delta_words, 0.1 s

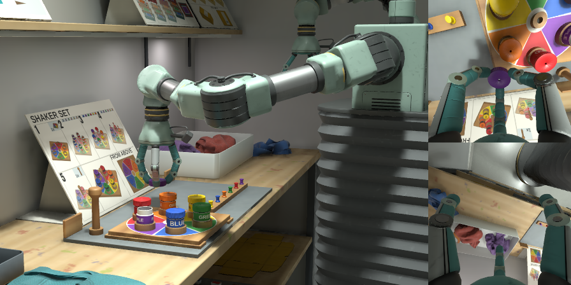R 302 141 2092, 0 100 0, -50 0 -87, 142, tips 0 -82 147, 71 41 147, -71 41 147. L -140 346 1525, -1 100 0, -1 0 -100, 36, tips 0 25 146, 23 -13 146, -23 -13 146. Base. Camera 447, 0 16 99, 100 0 0

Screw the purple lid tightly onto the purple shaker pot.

R right 0 tipaway 0 L left 7 up 15 near 76 ccw 22 tipright 1 close 15t500490496i486507494m515507494 B500500500
